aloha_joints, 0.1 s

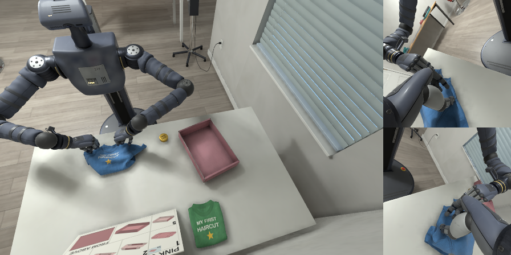R joints 71 47 -76 109 106 -64 -65, 447 -83 807, 18 12 -98, -42 90 4, 11, tips 15 28 124, 15 65 125, 7 43 74, -10 41 66, -22 39 59. L joints 75 47 -81 109 106 -60 -64, 451 79 805, 18 -11 -98, 41 91 -3, 11, tips 15 -29 125, 15 -66 125, 7 -44 74, -10 -40 66, -22 -39 59. Torso joints 554. Base. Camera 955 269 1677, -50 18 -85, 27 96 5
[1.306, 0.815, -1.419, 1.895, 1.857, -1.051, -1.118, 0.12, 0.015, -0.029, 0.125, 0.015, -0.066, 0.125, 0.007, -0.044, 0.074, -0.010, -0.040, 0.066, -0.022, -0.039, 0.059, 1.233, 0.819, -1.322, 1.900, 1.842, -1.112, -1.133, 0.12, 0.015, 0.028, 0.124, 0.015, 0.065, 0.125, 0.007, 0.043, 0.074, -0.010, 0.041, 0.066, -0.022, 0.039, 0.059, 0.554, 0.000, 0.000, 0.000]

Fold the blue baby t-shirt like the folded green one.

[1.291, 0.808, -1.424, 1.885, 1.850, -1.046, -1.134, 0.12, 0.015, -0.029, 0.125, 0.015, -0.065, 0.125, 0.007, -0.044, 0.074, -0.010, -0.040, 0.065, -0.021, -0.039, 0.059, 1.218, 0.816, -1.328, 1.894, 1.831, -1.103, -1.143, 0.12, 0.015, 0.029, 0.125, 0.015, 0.065, 0.125, 0.007, 0.044, 0.074, -0.010, 0.040, 0.065, -0.021, 0.039, 0.059, 0.554, 0.000, 0.000, 0.000]
